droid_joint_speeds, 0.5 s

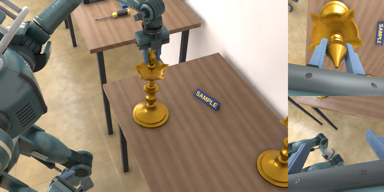R joints 3 67 26 125 -64 87 -16, 345 -270 277, 23 70 -67, 84 -49 -23, 110. L joints 127 36 -117 84 -62 92 154, 502 222 310, 0 3 -100, 92 40 1, 34. Torso joints 319. Base. Camera 507 -647 1032, -3 69 -73, 100 4 0

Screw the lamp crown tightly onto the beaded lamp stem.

[0.00, 0.00, 0.00, 0.00, 0.00, 0.00, 0.00, 0.00, -0.01, 0.00, -0.01, 0.01, -0.01, -0.02, 0.02, 1.00, 0.000, 0.000, 0.000, 0.000]
